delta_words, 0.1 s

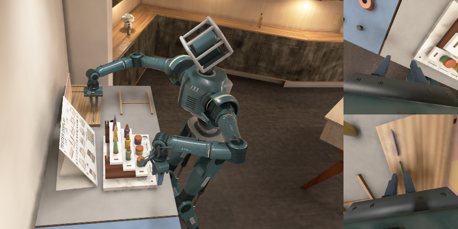R -370 1132 1637, 1 100 -1, -99 1 -16, 18. L 40 1039 978, 0 100 0, -41 0 91, 54. Base. Camera 1188, 6 58 82, 99 -10 0

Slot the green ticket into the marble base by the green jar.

R left 3 down 10 away 2 ccw 1 tipleft 1 L right 0 B500500500
